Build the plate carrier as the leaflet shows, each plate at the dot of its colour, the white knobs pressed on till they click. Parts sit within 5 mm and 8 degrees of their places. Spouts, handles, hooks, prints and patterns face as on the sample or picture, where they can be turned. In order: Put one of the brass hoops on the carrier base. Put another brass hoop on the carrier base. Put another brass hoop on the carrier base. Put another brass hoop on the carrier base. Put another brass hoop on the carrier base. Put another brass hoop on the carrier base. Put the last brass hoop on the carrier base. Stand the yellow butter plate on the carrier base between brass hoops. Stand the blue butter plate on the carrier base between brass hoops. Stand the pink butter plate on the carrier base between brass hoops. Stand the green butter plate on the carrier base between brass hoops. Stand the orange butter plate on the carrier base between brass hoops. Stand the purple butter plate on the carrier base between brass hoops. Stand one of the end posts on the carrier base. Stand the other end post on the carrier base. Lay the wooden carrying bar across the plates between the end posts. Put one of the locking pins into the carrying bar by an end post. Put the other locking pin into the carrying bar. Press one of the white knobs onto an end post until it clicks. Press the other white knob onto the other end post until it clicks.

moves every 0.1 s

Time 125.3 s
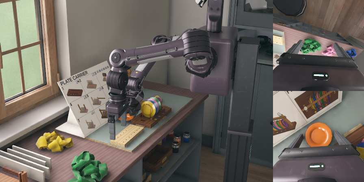C521 R484742757471582550586500550110e535637771 L482678589500600500468500405110e551585571

hold
hold
R502499501499500500478
hold
hold
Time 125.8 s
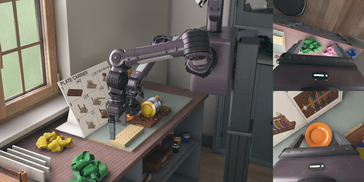C521 R484742757471582549586500550106e535637771 L482678589500600500468500405110e551585571

hold
hold
hold
R501499500500500500493
R501499500500500500504
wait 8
R501499501
hold
hold
